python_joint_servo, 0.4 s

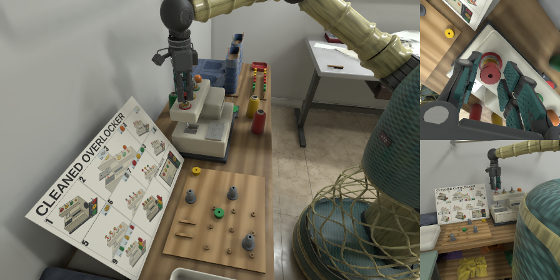R joints 124 20 59 74 -55 -84 25, 868 -68 247, 0 0 -100, 31 -95 0, 37. Torso joints 470. Base. Camera 750 582 617, 4 -75 -66, -100 -5 0
arm.servo_j([2.157, 0.351, 1.028, 1.283, -0.956, -1.465, 0.429])
arm.gripper.move(0.037)
torso.move(0.470)
base.move(0.000, 0.000, 0.000)

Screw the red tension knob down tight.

arm.servo_j([2.088, 0.385, 1.152, 1.281, -1.050, -1.528, -0.397])
